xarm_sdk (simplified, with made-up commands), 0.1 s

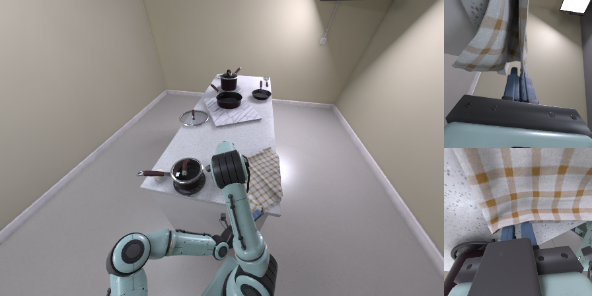R 329 -402 916, 2 21 -98, -99 11 0, 16. L 74 -377 937, -19 -98 -11, -2 -11 99, 5. Camera 10 -61 1623, 48 -54 -69, -75 -67 0
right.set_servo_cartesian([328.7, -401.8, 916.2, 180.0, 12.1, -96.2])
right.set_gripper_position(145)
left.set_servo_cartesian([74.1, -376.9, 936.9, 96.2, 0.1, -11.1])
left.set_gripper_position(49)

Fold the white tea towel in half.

right.set_servo_cartesian([329.0, -400.8, 918.2, 180.0, 12.1, -96.3])
left.set_servo_cartesian([73.3, -374.4, 926.6, 96.2, 0.1, -11.2])
left.set_gripper_position(1)
